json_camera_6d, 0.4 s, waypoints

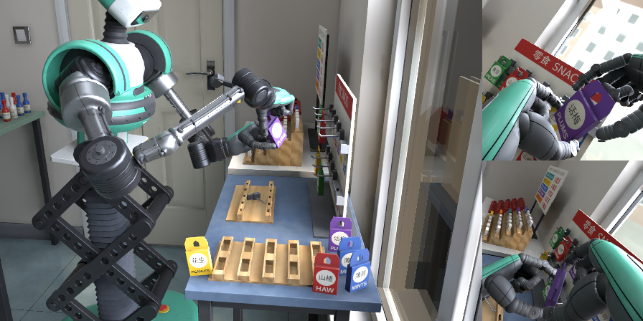R 80 -98 1142, 11 68 72, 50 -67 55, 43, tips 15 7 125, 15 85 126, 7 44 67, -10 41 58, -22 40 53. L 94 -60 1172, 84 19 -52, -50 67 -56, 30, tips 15 -16 124, 14 -77 125, 6 -45 63, -10 -43 56, -22 -41 51. Base. Camera 583, 0 -94 -33
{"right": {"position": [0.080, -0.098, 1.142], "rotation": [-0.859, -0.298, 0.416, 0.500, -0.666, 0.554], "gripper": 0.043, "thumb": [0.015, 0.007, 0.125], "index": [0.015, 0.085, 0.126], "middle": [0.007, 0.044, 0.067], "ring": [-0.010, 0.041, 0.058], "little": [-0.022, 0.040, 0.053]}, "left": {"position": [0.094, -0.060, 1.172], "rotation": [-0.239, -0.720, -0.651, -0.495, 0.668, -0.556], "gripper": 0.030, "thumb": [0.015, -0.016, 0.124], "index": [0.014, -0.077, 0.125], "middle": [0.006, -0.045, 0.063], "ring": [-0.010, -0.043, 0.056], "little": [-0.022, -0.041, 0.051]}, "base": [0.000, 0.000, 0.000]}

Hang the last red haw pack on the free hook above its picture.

{"right": {"position": [0.079, -0.108, 1.126], "rotation": [-0.862, -0.302, 0.407, 0.497, -0.666, 0.557], "gripper": 0.044, "thumb": [0.015, 0.007, 0.125], "index": [0.015, 0.086, 0.126], "middle": [0.007, 0.044, 0.073], "ring": [-0.010, 0.041, 0.062], "little": [-0.021, 0.040, 0.059]}, "left": {"position": [0.094, -0.060, 1.174], "rotation": [-0.239, -0.720, -0.651, -0.495, 0.668, -0.556], "gripper": 0.015, "thumb": [0.016, -0.031, 0.122], "index": [0.016, -0.062, 0.123], "middle": [0.006, -0.045, 0.063], "ring": [-0.010, -0.043, 0.056], "little": [-0.021, -0.041, 0.051]}, "base": [0.000, 0.000, -0.001]}
